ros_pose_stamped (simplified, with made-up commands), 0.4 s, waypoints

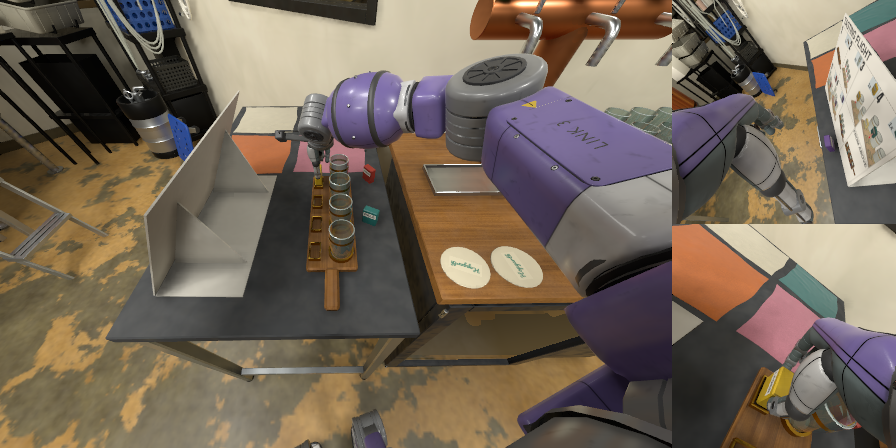R 688 -164 925, 0 0 -100, 94 -33 0, 21, tips 15 21 124, 15 70 125, 6 44 66, -12 87 118. L 450 300 1184, 0 0 -100, -100 0 0, 96, tips 15 12 123, 21 -106 124, 4 -106 125, -13 -107 122. Base. Head -20 50. Camera 152 -26 1327, 61 -22 -77, -34 -94 0
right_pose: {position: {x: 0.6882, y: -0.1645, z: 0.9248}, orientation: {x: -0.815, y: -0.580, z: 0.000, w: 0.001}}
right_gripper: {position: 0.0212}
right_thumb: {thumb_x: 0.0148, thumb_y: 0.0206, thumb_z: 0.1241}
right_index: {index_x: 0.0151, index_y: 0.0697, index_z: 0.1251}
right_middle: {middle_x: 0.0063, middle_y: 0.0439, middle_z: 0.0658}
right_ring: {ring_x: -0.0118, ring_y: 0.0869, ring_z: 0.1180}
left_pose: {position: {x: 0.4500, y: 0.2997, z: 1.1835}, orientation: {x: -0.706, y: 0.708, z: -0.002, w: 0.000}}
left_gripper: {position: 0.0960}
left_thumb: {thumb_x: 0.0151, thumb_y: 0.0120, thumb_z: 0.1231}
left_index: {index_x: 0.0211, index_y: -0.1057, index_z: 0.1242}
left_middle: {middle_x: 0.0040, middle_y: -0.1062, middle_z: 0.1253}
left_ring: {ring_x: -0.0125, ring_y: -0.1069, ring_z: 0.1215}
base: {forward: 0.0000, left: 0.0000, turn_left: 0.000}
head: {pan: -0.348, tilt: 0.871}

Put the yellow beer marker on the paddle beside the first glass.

right_pose: {position: {x: 0.6885, y: -0.1641, z: 0.9175}, orientation: {x: -0.815, y: -0.580, z: 0.000, w: 0.001}}
right_gripper: {position: 0.0067}
right_thumb: {thumb_x: 0.0168, thumb_y: 0.0399, thumb_z: 0.1196}
right_index: {index_x: 0.0179, index_y: 0.0498, index_z: 0.1192}
right_middle: {middle_x: 0.0063, middle_y: 0.0439, middle_z: 0.0657}
right_ring: {ring_x: -0.0118, ring_y: 0.0870, ring_z: 0.1180}
base: {forward: -0.0001, left: -0.0001, turn_left: 0.000}
head: {pan: -0.349, tilt: 0.869}
